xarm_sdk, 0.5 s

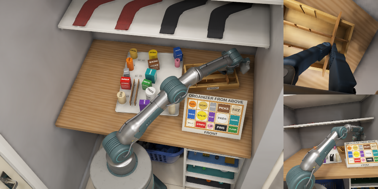R 680 -456 68, 40 9 -91, 32 -95 4, 3. Base. Camera -626 -467 1526, 56 25 -79, 29 -95 -9
arm.set_servo_cartesian([680.2, -455.8, 68.1, 177.4, -23.9, 19.8])
arm.set_gripper_position(24)
base.move(0.0, 0.0, 0.0)

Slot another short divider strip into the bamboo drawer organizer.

arm.set_servo_cartesian([681.3, -455.7, 53.7, 177.5, -21.9, 19.6])
arm.set_gripper_position(0)
base.move(0.2, 0.0, 0.0)
